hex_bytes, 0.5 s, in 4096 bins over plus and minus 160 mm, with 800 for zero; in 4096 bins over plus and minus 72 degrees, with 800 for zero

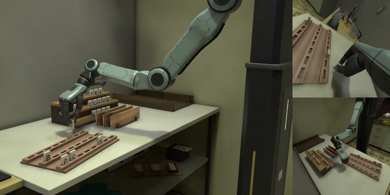R -330 399 1413, -4 100 -4, -74 -6 -67, 0, tips 20 46 148, 22 69 150, 8 54 78, -14 50 70. Base. Camera 477, 0 20 98, 100 -1 0

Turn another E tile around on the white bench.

6765B88D57FE817627FFF800800800800800800800800800800800800800800800
